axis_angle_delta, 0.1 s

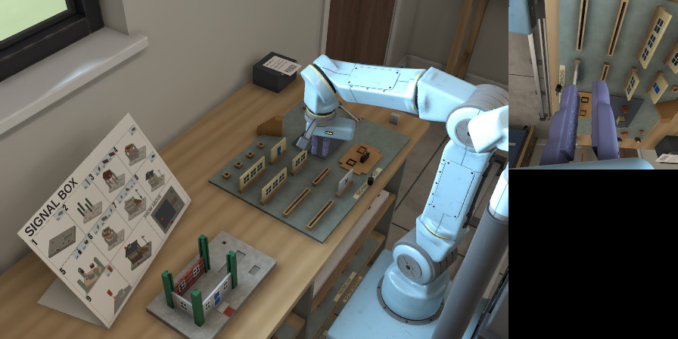R 362 0 245, 0 0 -100, 93 36 0, 13. Base. Camera -74 863 1062, 43 -60 -68, -82 -58 0

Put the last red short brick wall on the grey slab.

position: -0.8 -5.1 -0.8; rotation: 0.00 0.00 -1.00 8.5
